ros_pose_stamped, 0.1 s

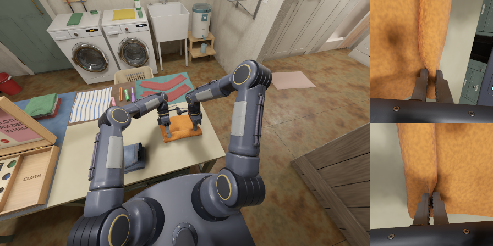R 451 -205 847, -25 0 -97, 97 0 -25, 5. L 445 -37 850, -71 0 -71, -71 0 71, 11. Base. Head -16 56. Camera 43 -21 1556, 54 -16 -83, -28 -96 0
right_pose: {position: {x: 0.4509, y: -0.2049, z: 0.8469}, orientation: {x: -0.702, y: -0.701, z: 0.090, w: 0.086}}
right_gripper: {position: 0.0054}
left_pose: {position: {x: 0.4449, y: -0.0371, z: 0.8501}, orientation: {x: 0.654, y: -0.653, z: -0.270, w: 0.269}}
left_gripper: {position: 0.0115}
base: {forward: 0.0000, left: 0.0000, turn_left: 0.000}
head: {pan: -0.282, tilt: 0.971}

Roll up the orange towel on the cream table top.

right_pose: {position: {x: 0.4503, y: -0.2050, z: 0.8461}, orientation: {x: -0.702, y: -0.702, z: 0.088, w: 0.083}}
right_gripper: {position: 0.0061}
left_pose: {position: {x: 0.4449, y: -0.0373, z: 0.8500}, orientation: {x: 0.654, y: -0.653, z: -0.271, w: 0.269}}
left_gripper: {position: 0.0092}
base: {forward: 0.0000, left: 0.0002, turn_left: 0.000}
